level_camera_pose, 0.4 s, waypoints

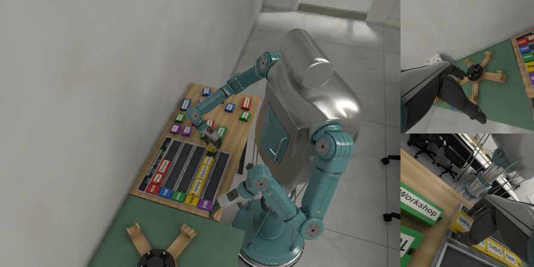R 46 1392 1152, 0 100 0, 88 0 -47, 28, tips 14 17 124, 15 77 125, 7 45 63. L 80 1127 615, 0 100 0, 96 0 29, 96, tips 15 12 123, 21 -106 124, 4 -106 125. Base. Camera 1450, -1 75 66, 100 2 0
R512848538500600500588500453028t500500500i500500500m500500500 L520782404500600500596500529096t500500500i500500500m500500500 B500500500

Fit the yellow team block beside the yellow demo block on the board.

R509849533500600500594500467014t502515498i501484497m500500501
